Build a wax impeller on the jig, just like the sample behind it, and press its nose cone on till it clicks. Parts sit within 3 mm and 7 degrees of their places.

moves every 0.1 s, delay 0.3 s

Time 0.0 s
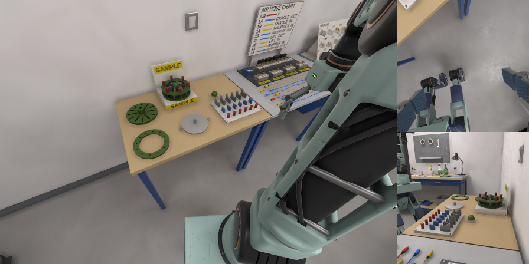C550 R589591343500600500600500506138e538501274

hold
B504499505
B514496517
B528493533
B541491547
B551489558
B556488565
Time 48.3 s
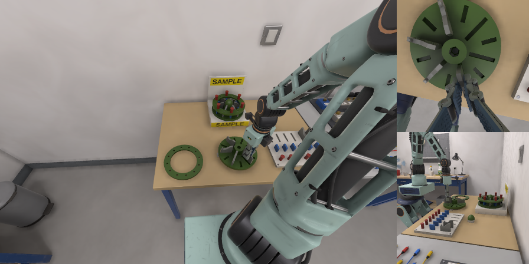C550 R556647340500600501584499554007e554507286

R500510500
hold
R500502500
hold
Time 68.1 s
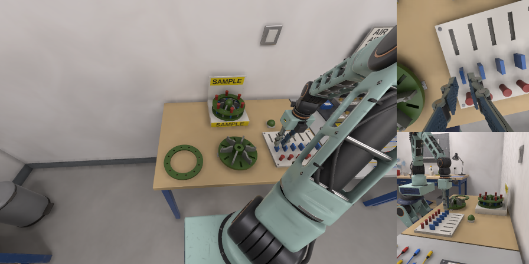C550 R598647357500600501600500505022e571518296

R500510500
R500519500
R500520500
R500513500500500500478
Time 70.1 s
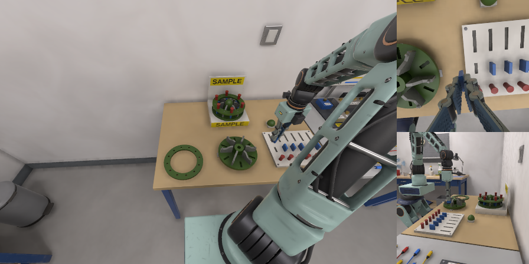C550 R586634358501600501596499526007e564512291

R441501503500473501500
R442501504500474501500
R444502503500476501500
R449504503500479500500
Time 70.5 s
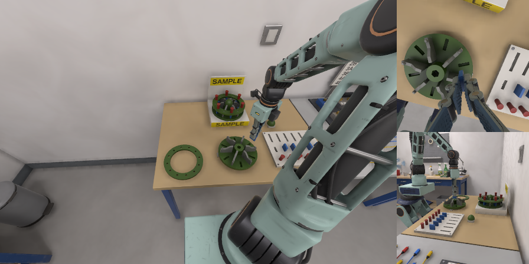C550 R560633359501600501578499562007e556508289

R460508502500484500500
R473513501500489501500
R487520500
R496525501500498501500
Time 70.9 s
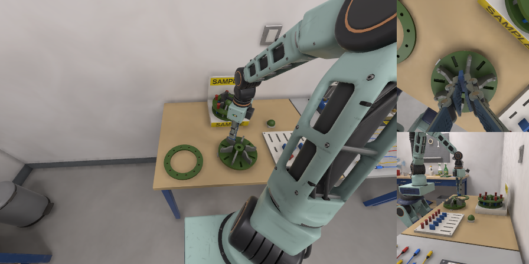C550 R537634361501600501553499585007e550508293

R500522501
R500516500
R500508499
hold
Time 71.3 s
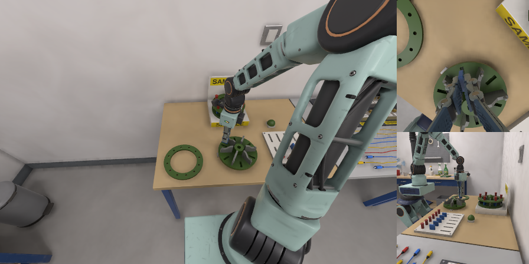C550 R532643361500600500546500589007e551511299

hold
hold
R500506500500501500500
R501511500e504505508
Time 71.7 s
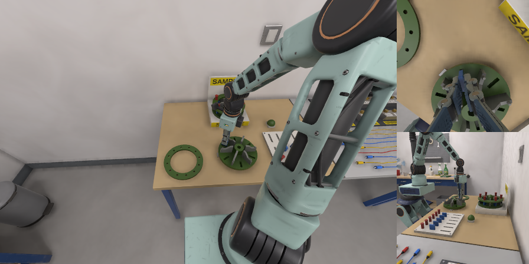C550 R532646361500600501546499589007e551513302

R501512500e504506509
R500509500e502505507
R500506500
hold
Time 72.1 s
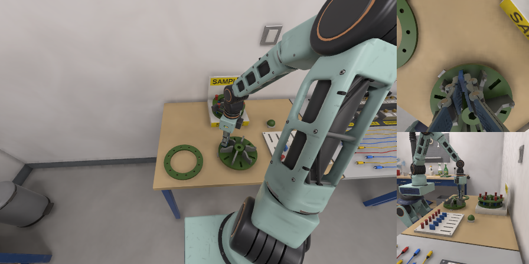C550 R532649361500600501547500588007e552514304

hold
R500501500500500500514
R500501500500500500513
hold
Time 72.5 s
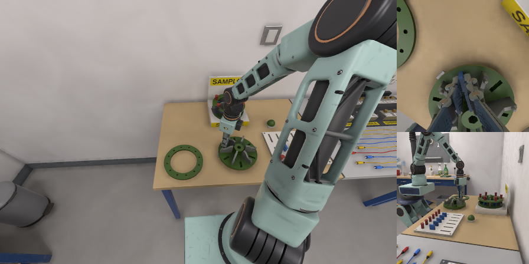C550 R532651361499600501547499588007e553515305

hold
hold
hold
R500494500
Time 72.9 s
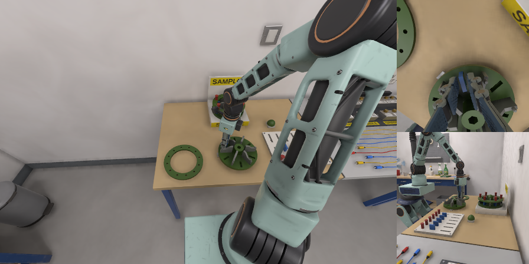C550 R532651361499600501547500588020e553515305

R500483500
R501476500500501500505
R502476500
R510481500500503500500
R524486500500508500497
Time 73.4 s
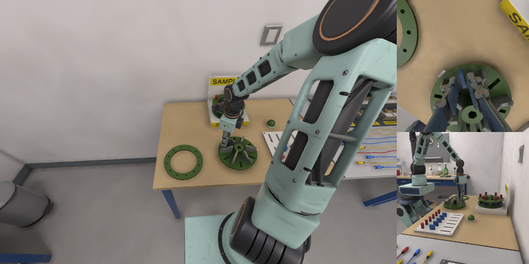C550 R532647361500600501547499588020e552514303

R539491498499513500500
R550496498499517500500
R556498499500521500500
R559500498500523500500
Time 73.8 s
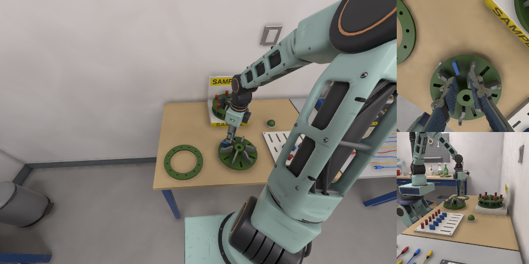C550 R540639361500600501555499584023e552510296

R558500497500524499500
R557500498500524499500
R558500498500525499500
R557501498500524500500e520509500
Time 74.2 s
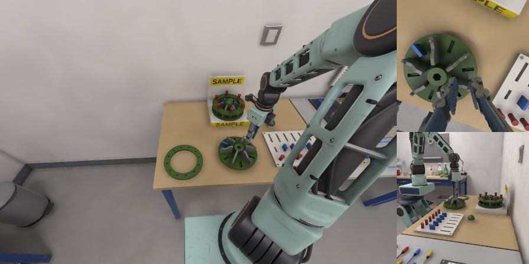C550 R564638360499600501578500563022e558510293

R556502498500522500500e522510501
R555504498500520499500e521512503
R547508499500517499500
R537514499500514499500
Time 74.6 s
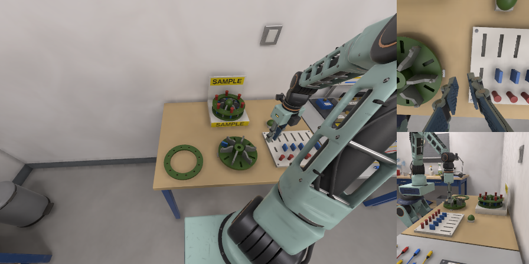C550 R589638358499600501595500531022e565513292

R523516499500509499500
R510515500500505499500
R502511500
hold
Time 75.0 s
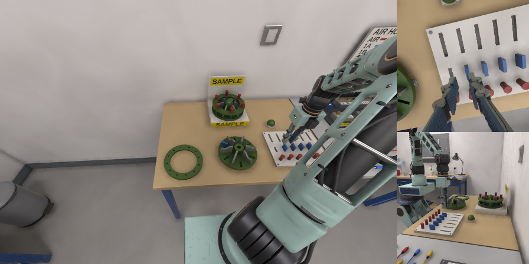C550 R607643357499600500600501507022e574519295

hold
hold
hold
R500510501
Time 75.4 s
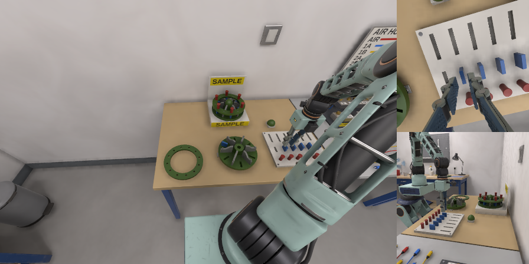C550 R609647357500600500600500505022e576521297

R500519500
R500520500
R500514500501500500478
R500506500
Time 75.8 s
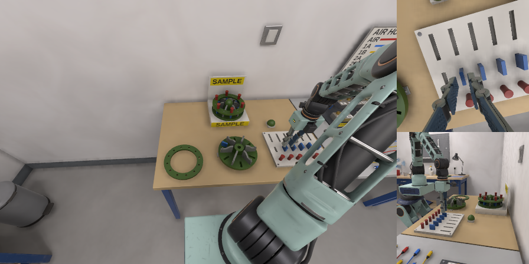C550 R609649358500600500600500505022e577522297

hold
R500500500
hold
hold
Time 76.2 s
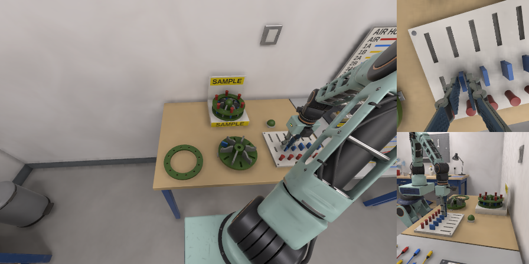C550 R609654357500600501600500505010e579524299

R500498500
R500489500
R500477500500501500500
R498466499500503500500
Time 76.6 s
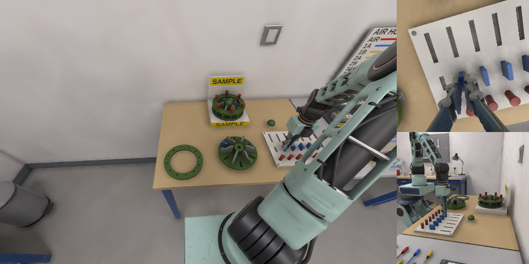C550 R609654357500600501600500505007e579524299

R493461498499506500500
R478464496499510500500
R462473493500515500500
R451485490500519500500
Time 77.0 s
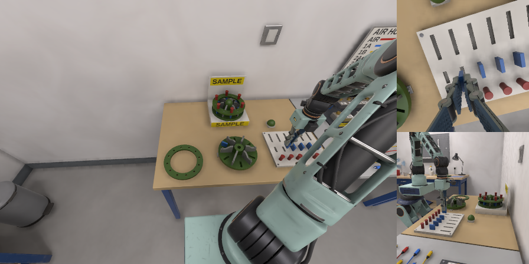C550 R608643357501600501600499502007e575520296

R445493489499521501500
R444498489499522501500
R444500489500523501500
R444500489500524501500
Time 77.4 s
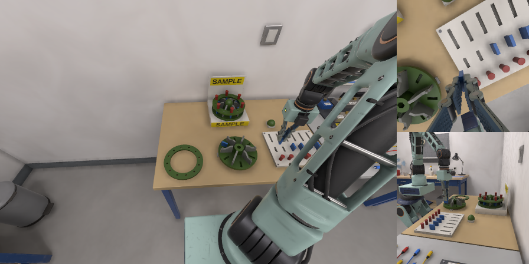C550 R591633354501600501597499478007e562511290

R443500488500525501500
R442500488500524501500
R443501489500522501500
R448503490500520501500
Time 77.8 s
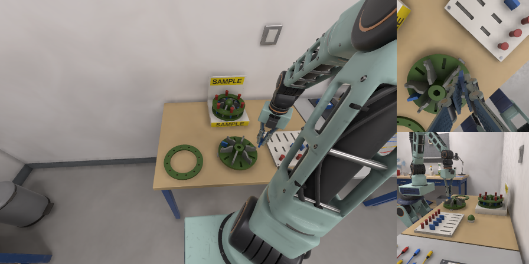C550 R566633350501600501584500446007e548505286

R452505490499518501500
R463508493500513501500
R475513496500509501500
R487520498e506505516
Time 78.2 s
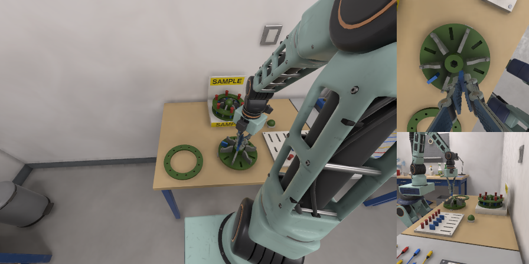C550 R542634345501600501563500422007e538502281

R496525499500501501500e509507521
R500522500
R500516500
hold
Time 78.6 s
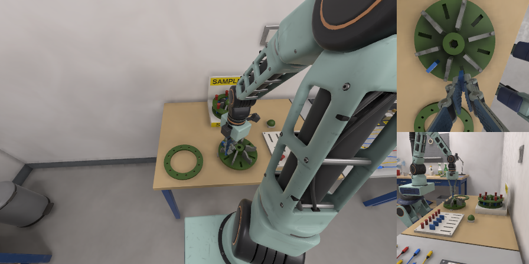C550 R533641343501600500554500416007e537503285

R500502500
hold
R500500500
R500500500
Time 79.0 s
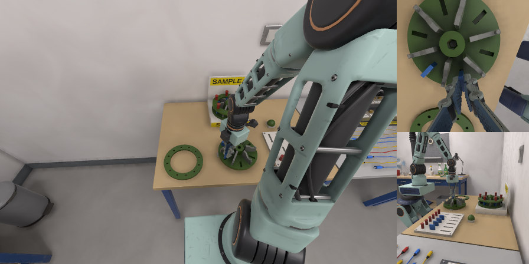C550 R533646343500600501554500416007e539505291

R500505500
R500511500500501500500
R500513500
R500510500
R500506500
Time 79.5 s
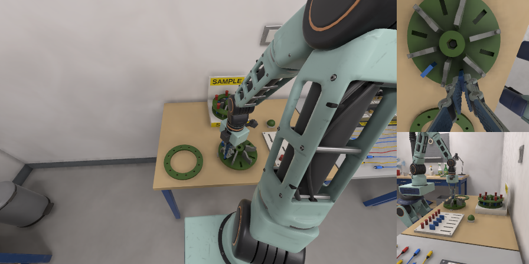C550 R533647343500600501554501416007e539506292

hold
hold
R500502500500500500514
R500502500500500500513
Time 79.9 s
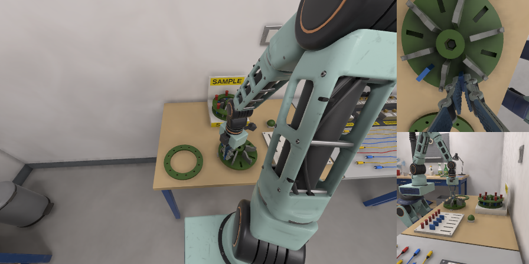C550 R533651343500600501553500415007e539507295

hold
hold
R500493500
R500481500
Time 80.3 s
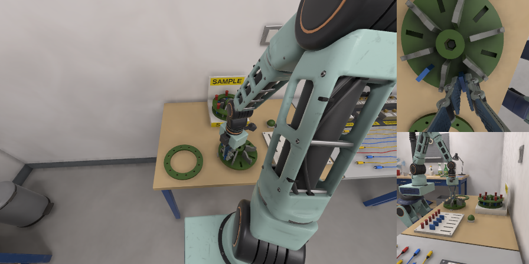C550 R533652343500600501553500415016e539507296

R502474500500499500500
R504475500500498500500
R515481503500495500505
R532487507500491500500
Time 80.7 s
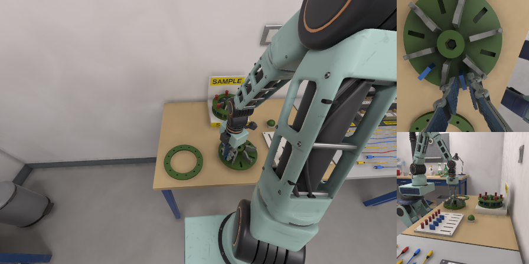C550 R533648343500600501553501415020e539506292

R548493509499486500500
R557496511499482500497
R560499511500479500500
R562500511500477499500
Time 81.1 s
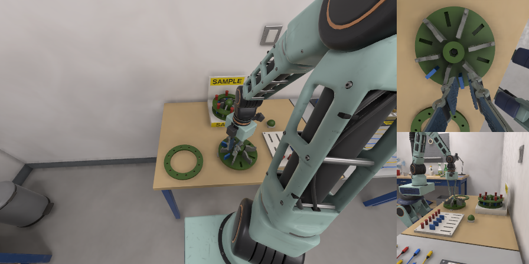C550 R540639344500600501559501419025e540503285

R563501511500476499500e532510508
R561500511500476499500
R561500511500477499500
R560500511500477499500
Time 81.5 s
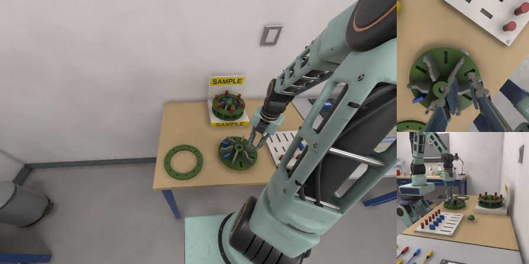C550 R566638349500600501581501441022e550506288

R561501512500477499500
R561503511501479499500
R554508510501482499500
R542513508500486499500
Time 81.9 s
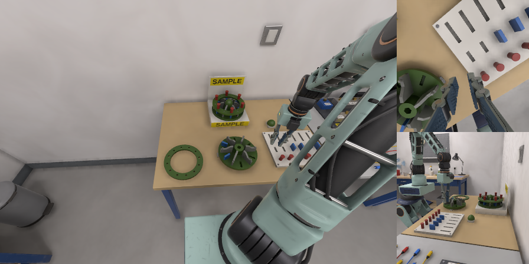C550 R593638353500600500596500472022e565512291

R527516506500490499500
R513517503500494499500
R503512501501498499500
hold
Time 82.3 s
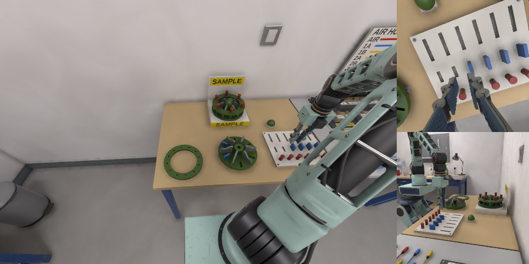C550 R616641357500600500600500499022e579522294

hold
hold
hold
R500510500e506505501
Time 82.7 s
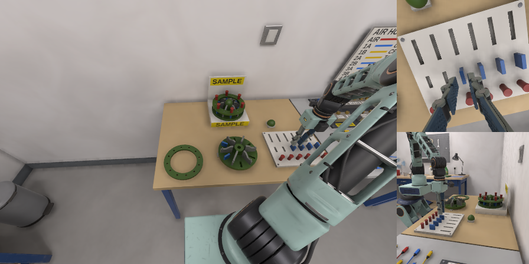C550 R619647358500600500600500504022e582525296

R500520500
R500521500
R500513501500500500478
R499506500
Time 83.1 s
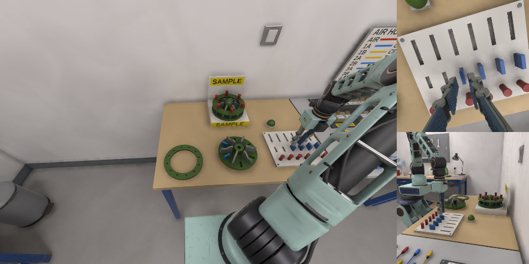C550 R620648358501600501600499504022e583526296

R500502500
R500500500
hold
hold
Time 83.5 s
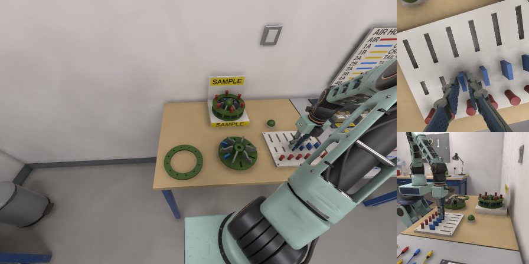C550 R619654358500600500600500504013e585529298

R500498500
R500488500
R499475500
R496463498
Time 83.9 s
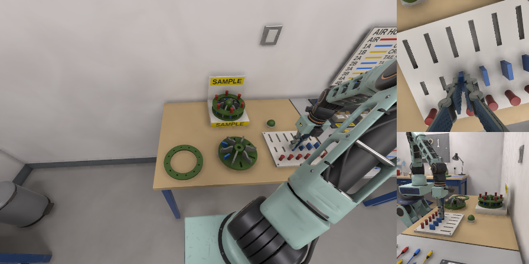C550 R619654358500600501600500504007e585529298

R490458496
R474464491
R457476485
R446487482
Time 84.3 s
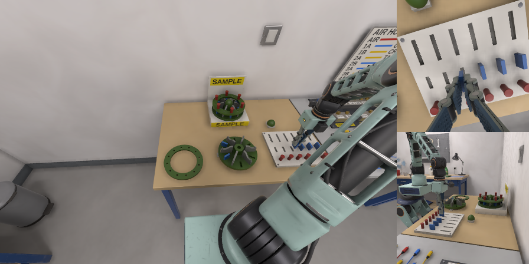C550 R619645358501600501600499504007e582524295

R442495480
R441500480
R440501480
R439500480
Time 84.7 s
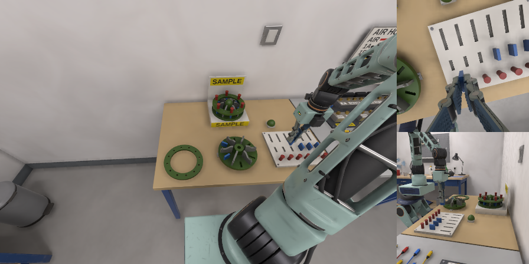C550 R602633352501600501600499504007e568512287

R442500480
R442501480
R446503481
R456508485500501501500
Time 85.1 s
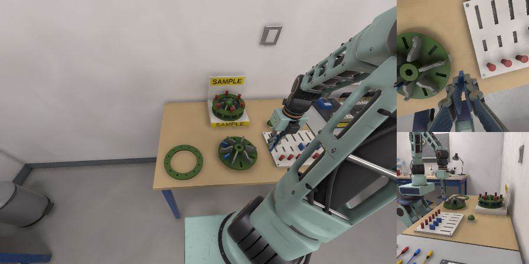C550 R577633344501600501600499504007e553505281

R468513489
R483520495
R494525499e518507519
R499524501
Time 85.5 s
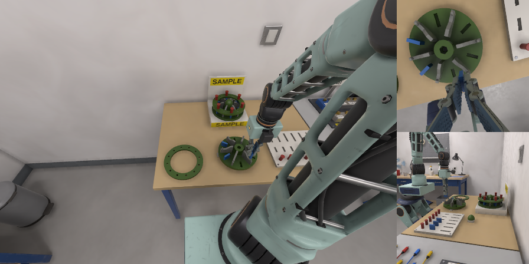C550 R554635336501600501600499504007e542501275

R500517501
R500509500
hold
hold
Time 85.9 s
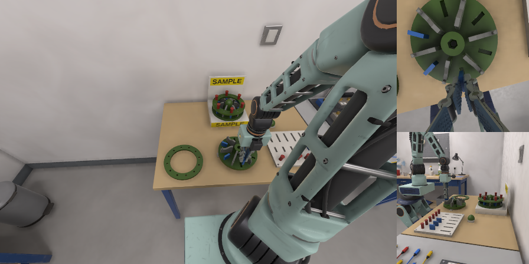C550 R549644335500600500600500503007e547504282

hold
R500505500
R500511500
R500513500
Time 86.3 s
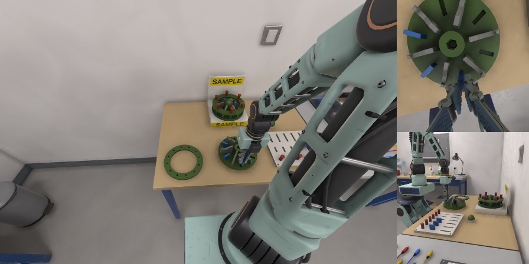C550 R549647335500600501600500504007e548504284

R500510500
R500505500
R500502500
hold
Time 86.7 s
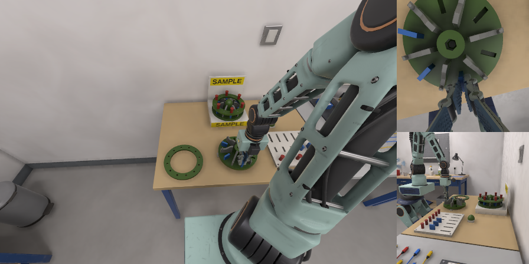C550 R549651335500600501600500504007e550506287

hold
R500502500500500500514
R500502500500500500513
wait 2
R500493500
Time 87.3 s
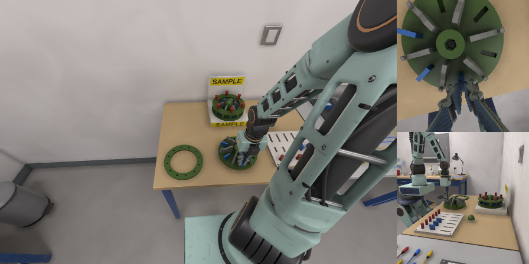C550 R549651335500600501600500503008e550506288

R500481500
R501474500
R502475501
R513481504500500500505
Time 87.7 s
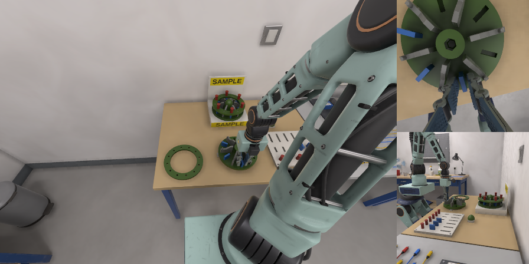C550 R549651335500600501600500504020e550506288

R530487509
R544493514
R553496517499500501497
R557499517
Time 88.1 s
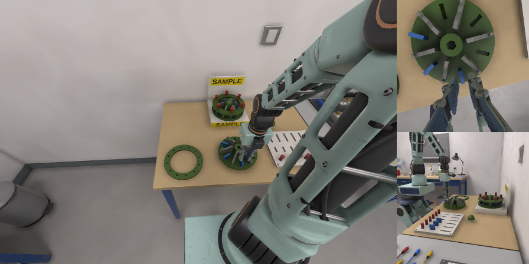C550 R551640336501600501600499504020e545503279

R559500517
R560500518e533515510
R559500518e533516509
R559500518501499499500e531518510
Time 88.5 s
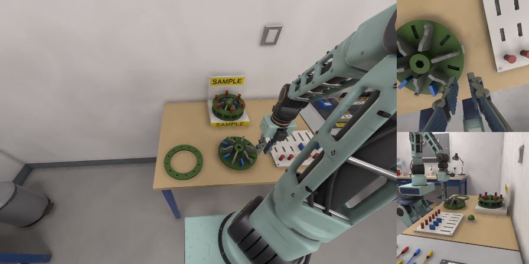C550 R573638342499600500600501504022e555506282

R558500518e530519511
R558501518e530522512
R556503518e530524513
R550508515e527525512
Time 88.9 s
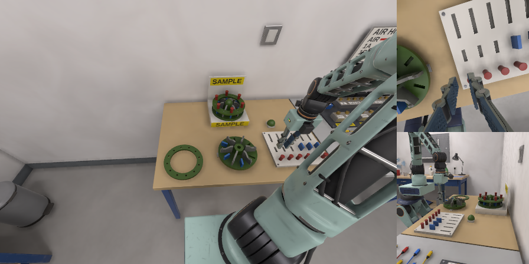C550 R599638349499600500600501504022e570513287

R541514513e523525512
R525517508e516519509
R512516505e509512506
R503512502
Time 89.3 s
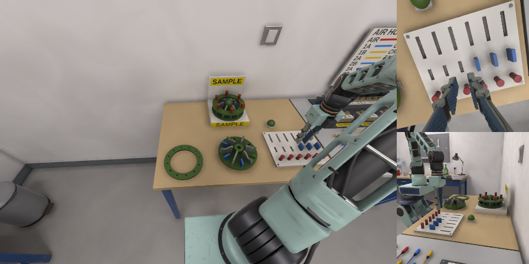C550 R623640356499600500600501504022e583524292

hold
R499501500500500499500
hold
hold
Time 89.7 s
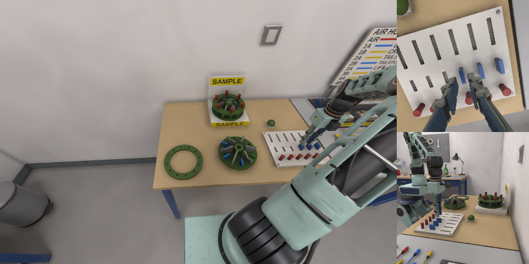C550 R630646358499600501600501504022e588530295

R500510500
R500519499
R500520499
R500513500500500500478
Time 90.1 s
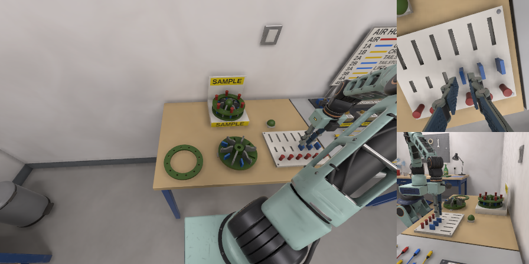C550 R630647358500600501600500504022e588530295

R500507500
hold
hold
hold
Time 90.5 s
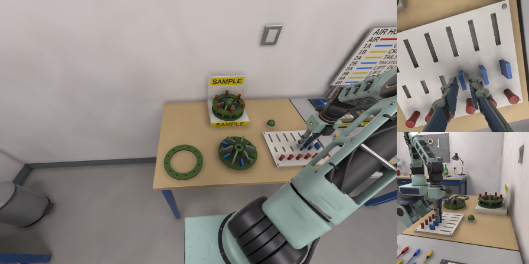C550 R630654358500600500600500504022e590533297

hold
R500498500
R500488500
R499476500
